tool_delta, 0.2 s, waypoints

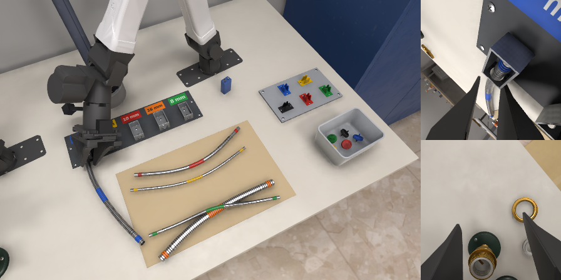R -389 510 46, 38 92 -11, -8 -8 -99, 75. L -296 614 305, -10 66 -75, 72 57 40, 26. Camera 637, -1 86 51, 100 1 0

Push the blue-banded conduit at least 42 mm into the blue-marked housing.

R500500500 L500500500500501500500
